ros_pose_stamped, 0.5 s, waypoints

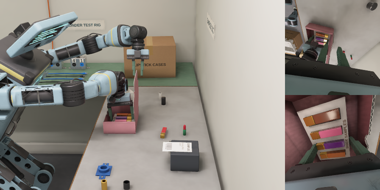R 581 22 26, 11 1 -99, -99 0 -11, 95. L 656 151 215, -1 -32 -95, 100 -1 -1, 28. Base. Camera 794 -1712 818, -6 93 -36, 100 5 -2
right_pose: {position: {x: 0.5813, y: 0.0218, z: 0.0258}, orientation: {x: -0.705, y: 0.707, z: -0.033, w: 0.042}}
right_gripper: {position: 0.0950}
left_pose: {position: {x: 0.6564, y: 0.1512, z: 0.2145}, orientation: {x: 0.699, y: 0.696, z: -0.118, w: 0.112}}
left_gripper: {position: 0.0282}
base: {forward: 0.0000, left: 0.0000, turn_left: 0.000}

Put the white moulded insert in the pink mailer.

right_pose: {position: {x: 0.5811, y: 0.0219, z: 0.0251}, orientation: {x: -0.708, y: 0.704, z: -0.034, w: 0.042}}
right_gripper: {position: 0.1100}
left_pose: {position: {x: 0.6561, y: 0.1512, z: 0.2145}, orientation: {x: 0.701, y: 0.695, z: -0.116, w: 0.109}}
base: {forward: 0.0004, left: -0.0004, turn_left: 0.000}
